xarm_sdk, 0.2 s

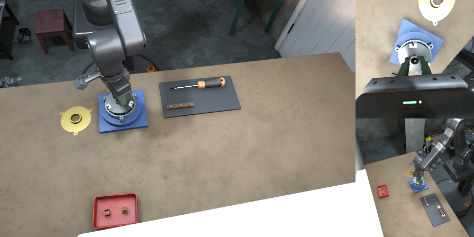R 541 47 84, 0 0 -100, -86 -50 0, 28. Base. Camera 986 120 750, -46 13 -88, 18 98 6
arm.set_servo_cartesian([541.1, 46.7, 83.7, 179.9, 0.0, -59.9])
arm.set_gripper_position(214)
base.move(0.0, 0.0, 0.0)

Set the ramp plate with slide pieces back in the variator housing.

arm.set_servo_cartesian([541.6, 47.2, 79.8, 180.0, 0.1, -59.9])
arm.set_gripper_position(183)
base.move(-0.1, -0.1, 0.0)
